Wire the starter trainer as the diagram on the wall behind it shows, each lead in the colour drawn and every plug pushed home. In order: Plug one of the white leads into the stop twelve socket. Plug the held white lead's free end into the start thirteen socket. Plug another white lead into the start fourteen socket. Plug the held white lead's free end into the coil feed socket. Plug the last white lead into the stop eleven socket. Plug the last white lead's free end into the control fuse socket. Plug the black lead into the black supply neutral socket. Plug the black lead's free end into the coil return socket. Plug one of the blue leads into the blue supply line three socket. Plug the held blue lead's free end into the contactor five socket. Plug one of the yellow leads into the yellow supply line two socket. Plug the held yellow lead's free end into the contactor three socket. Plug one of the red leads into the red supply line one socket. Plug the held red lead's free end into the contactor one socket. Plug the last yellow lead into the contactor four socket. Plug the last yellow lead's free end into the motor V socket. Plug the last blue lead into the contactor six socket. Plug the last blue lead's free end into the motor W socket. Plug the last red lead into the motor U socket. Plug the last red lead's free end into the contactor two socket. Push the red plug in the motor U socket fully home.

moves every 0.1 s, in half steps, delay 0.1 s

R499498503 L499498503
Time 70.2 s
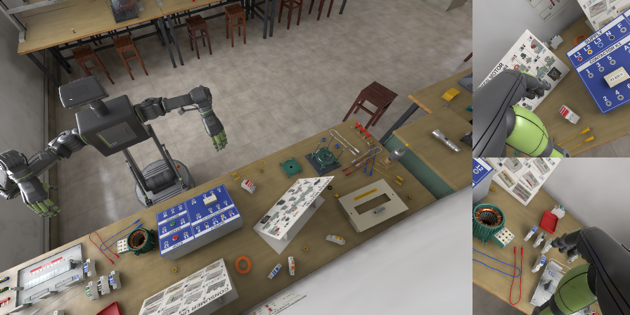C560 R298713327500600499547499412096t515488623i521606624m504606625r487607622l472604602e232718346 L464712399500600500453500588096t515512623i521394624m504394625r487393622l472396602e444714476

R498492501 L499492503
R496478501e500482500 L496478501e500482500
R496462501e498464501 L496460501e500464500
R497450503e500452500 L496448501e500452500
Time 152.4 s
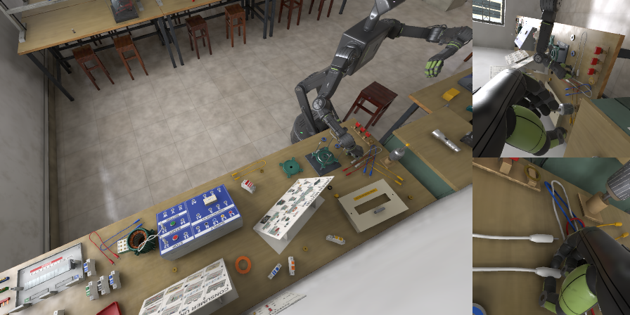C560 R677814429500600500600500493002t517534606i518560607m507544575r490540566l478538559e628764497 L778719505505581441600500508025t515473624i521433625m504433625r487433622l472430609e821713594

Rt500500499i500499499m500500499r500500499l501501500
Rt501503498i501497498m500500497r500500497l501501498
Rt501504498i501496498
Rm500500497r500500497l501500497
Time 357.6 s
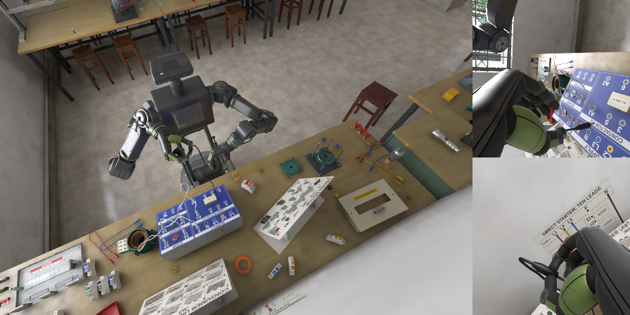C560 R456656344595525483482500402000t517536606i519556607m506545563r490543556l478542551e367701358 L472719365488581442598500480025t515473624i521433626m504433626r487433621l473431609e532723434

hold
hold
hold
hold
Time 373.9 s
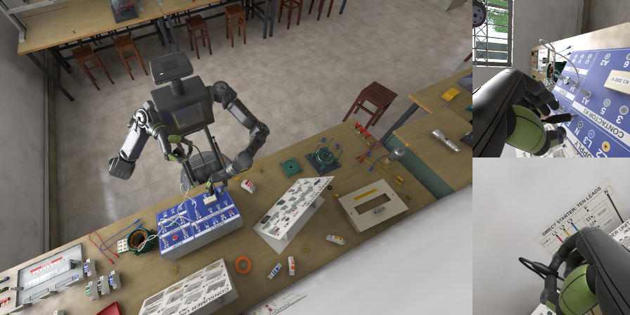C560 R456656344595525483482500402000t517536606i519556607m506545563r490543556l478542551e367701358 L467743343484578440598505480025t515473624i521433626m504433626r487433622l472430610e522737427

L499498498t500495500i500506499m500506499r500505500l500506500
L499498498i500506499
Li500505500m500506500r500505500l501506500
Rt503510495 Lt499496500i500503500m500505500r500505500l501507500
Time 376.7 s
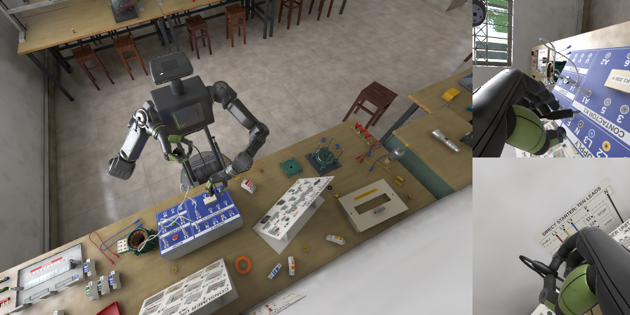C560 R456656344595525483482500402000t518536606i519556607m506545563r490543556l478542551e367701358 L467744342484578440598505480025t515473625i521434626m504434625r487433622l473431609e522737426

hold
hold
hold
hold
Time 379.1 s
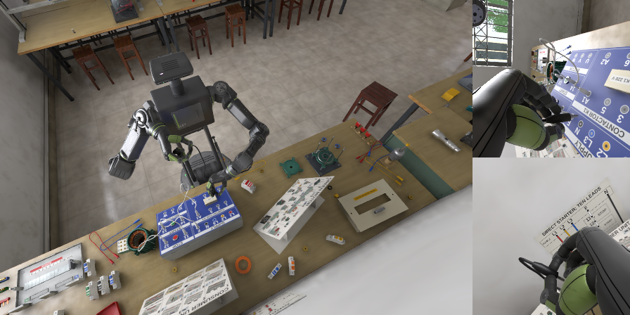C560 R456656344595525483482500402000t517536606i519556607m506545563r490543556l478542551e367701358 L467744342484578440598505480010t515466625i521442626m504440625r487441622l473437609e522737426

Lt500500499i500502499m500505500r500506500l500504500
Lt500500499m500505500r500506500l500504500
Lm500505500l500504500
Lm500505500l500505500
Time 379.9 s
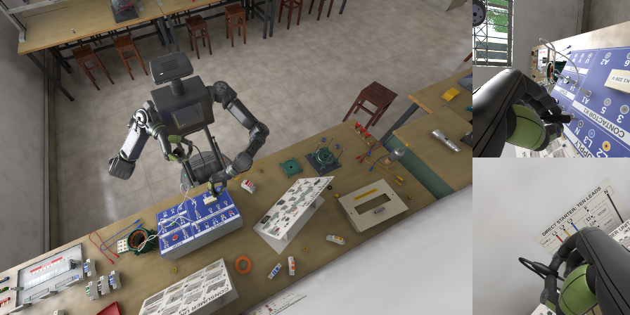C560 R456656344595525483482500402000t517536606i519556607m506545563r490543556l478542551e367701358 L467744342484578440598505480004t515464623i521443626m504447624r487450622l472448609e522737426

Li499513495m500503499
hold
hold
Lt503483494i499515495m501503499
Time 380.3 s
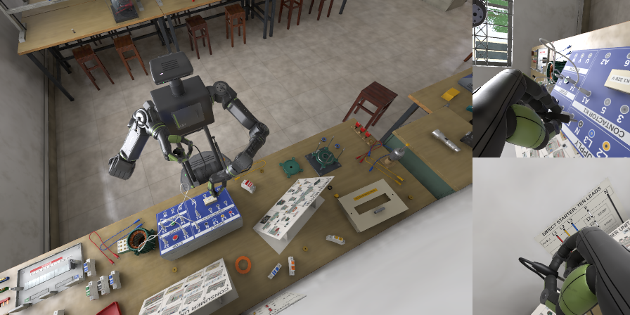C560 R456656344595525483482500402000t517536606i519556607m506545563r490543556l478542551e367701358 L467744342484578440598505480001t514461623i522441626m504448624r487450622l472448609e522737426

R497502503501498502500
R472530500505490509500
R442564494511478517500 L498498501t503483493i497517494m500504498r500502500l500502500
R426584490514472520500 L482498492497500499500t502489496i497514495m500502499
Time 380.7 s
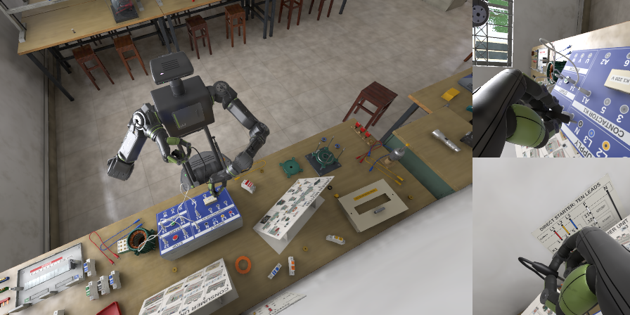C560 R451664344594532491490503401000t517536606i519556607m506545563r490543556l478542551e360706358 L467744342484578440598505480000t514459623i522441627m505449624r487450622l472449609e522737426

R424588490513472518500 L464496479494500500500
R429588493513472517500 L458496475492500501500e477496479
R431590494512472515500 L462500474492500501500e478496481
R436592494509472512500 L464504473490500502500
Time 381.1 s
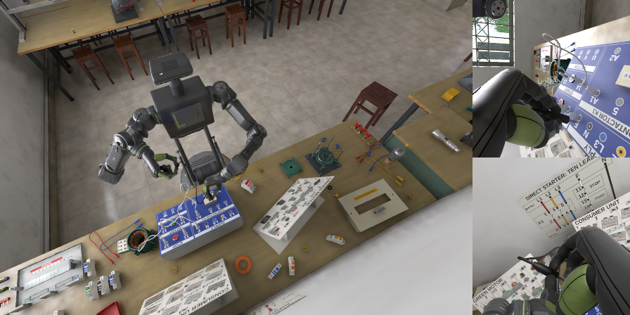C560 R434684342589543514510513401000t517536606i519556607m506545563r490543556l478542551e342720363 L459743337484575436598504480000t514460623i521440627m505449624r487452622l472450609e517736422

R436592494507472508500 L466508472490500502500
R438592494504474505500t503510495 L470512471490500502500
R440594493503478501500 L472516472490500502500
R442598494500480500500 L477522472490500502500
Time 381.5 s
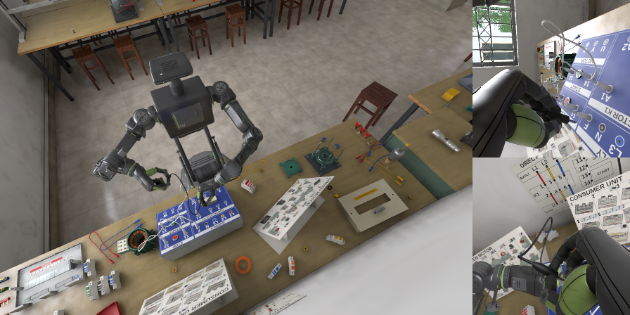C560 R421705341583545533528517405000t518536606i519556607m506545563r490543556l478542551e325733374 L452746329483570431598504479000t514460623i521440627m505449624r487452622l472450609e511738419

R442600494497482499500 L483528472488498502500
R445600495495484498500 L488534475488498502500
R447602496492486497500 L493536477490500502500
R450604498490490497500 L499536479490500502500
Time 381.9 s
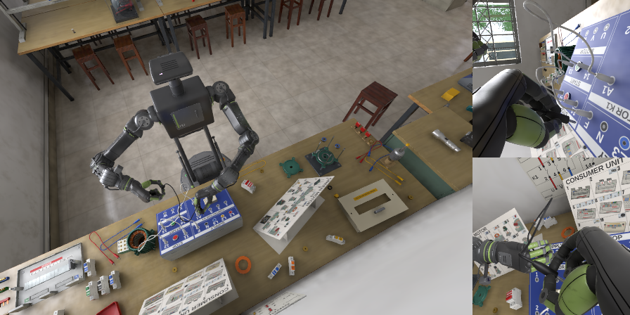C560 R408727340580544541540513409000t518536606i519556607m506545563r490543556l478542551e313741389 L448754323482565426598503479000t514460623i521440627m505449624r487452622l472450609e507742418

R450606498489492498500 L501536480490500502500
R452606499487492501500 L503532486
R454606498485494501500 L505526490496500500500
R455606500483496500500 L506518493
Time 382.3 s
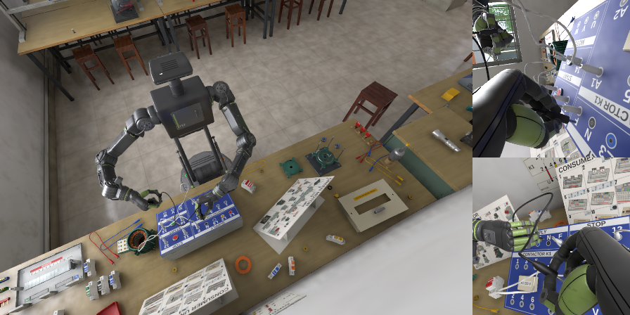C560 R397750339578547541544505411000t518536606i519556607m506545563r490543556l478542551e311752401 L449761319482561423598503479000t514460623i521440627m505449624r487452622l472450609e504746418

R460604500482496503500 L505514496
R475568503486498503500 L504508499
R493524503
hold
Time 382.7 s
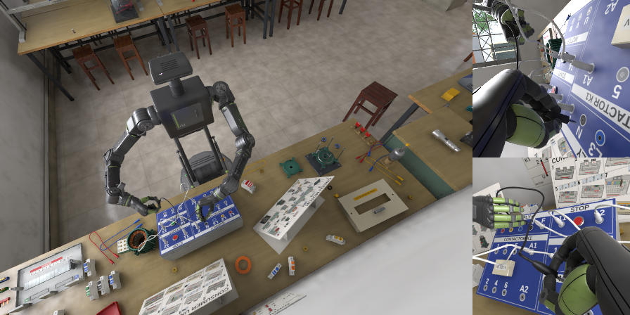C560 R391765339577551538546497411000t518536606i519556607m506545563r490543556l478542551e313760408 L449763318482561423598503479000t514460623i521440627m505449624r487452622l472450609e503747418

hold
hold
hold
R501496504
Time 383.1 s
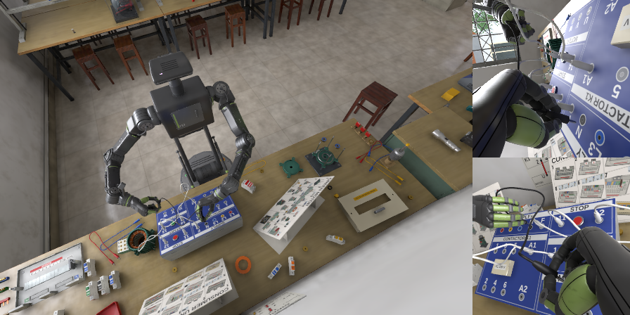C560 R391765339577551538546497411000t518536606i519556607m506545563r490543556l478542551e312760408 L449763318482561423598503479000t514460623i521440627m505449624r487452622l472450609e503747418

R501494504
hold
hold
hold
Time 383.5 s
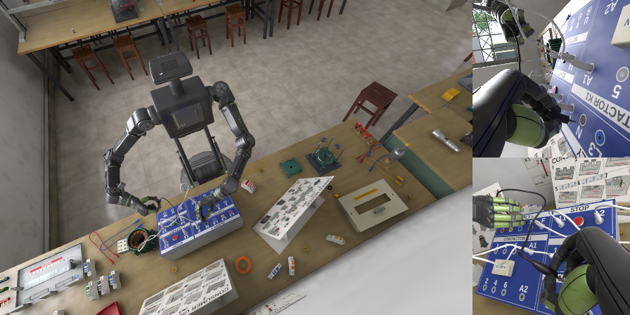C560 R391764339577551538546497411000t518536606i519556607m506545563r490543556l478542551e312760408 L449763318482561423598503479000t514460623i521440627m505449624r487452622l472450609e503747418

L500500500510498503500
L501502497521498505500
L501502497520498503500
L502504499513498501500
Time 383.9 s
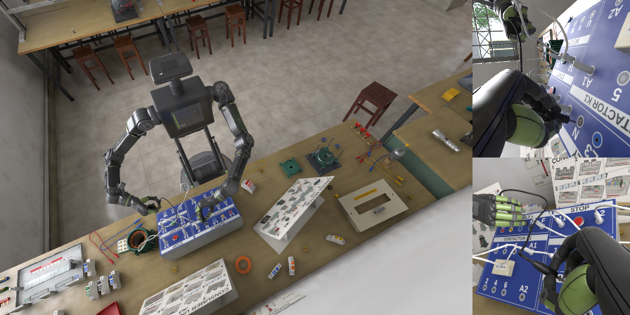C560 R391764339577551538546497411000t518536606i519556607m506545563r490543556l478542551e312760408 L449764317481568429598507481000t514460623i521440627m505449624r487452622l472450609e500744415

L503506501
L503504501
L503502501
hold
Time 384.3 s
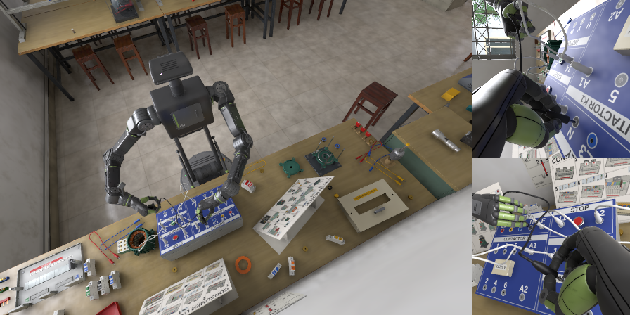C560 R391764339577551538546497411000t518536606i519556607m506545563r490543556l478542551e312760408 L450766317481570431598508481000t514460623i521440627m505449624r487452622l472450609e499743415

hold
hold
L502504499
L503512497499498498500
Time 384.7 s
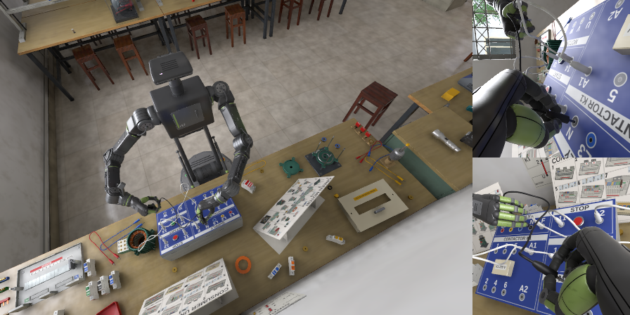C560 R391764339577551538546497411000t518536606i519556607m506545563r490543556l478542551e312760408 L450766317481570431598508481000t515460623i521440627m505449624r487452622l472450609e499743415

L505518496
L509522495t502487495i499516495m500502499
L510522492t503485494i499517494m500503499
L511522494t503483494i499518494
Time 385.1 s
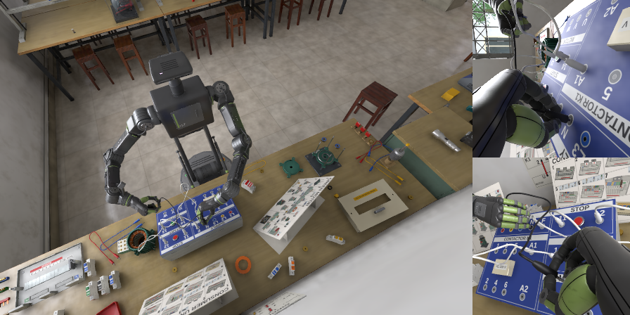C560 R391764339577551538546497411000t518536606i519556607m506545563r490543556l478542551e312760408 L450769316482570431598507482000t513459622i521440627m504449624r487452622l472450609e498744414

L509516495t504484494
L507510497
L507506497t505485494i499519493m500504498r500501500l500501500
L509508496
